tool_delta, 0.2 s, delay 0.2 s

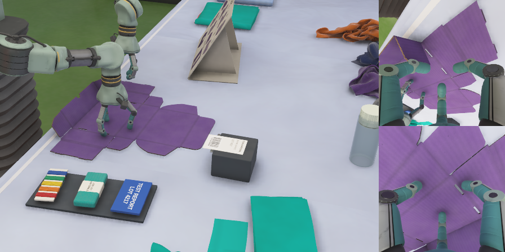R -220 839 1405, -1 100 0, -100 -1 -2, 85, tips 0 -50 146, 44 25 146, -44 27 146. L -209 779 1638, -8 98 -19, 40 21 89, 46, tips 0 31 133, 27 -16 132, -26 -15 133. Base. Camera 1656, 1 51 86, 100 -3 0

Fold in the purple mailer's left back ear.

R501503520501500499499t500500500i497499501m502503502 L460520497495493578501t500500500i499500500m500500500 B500500500
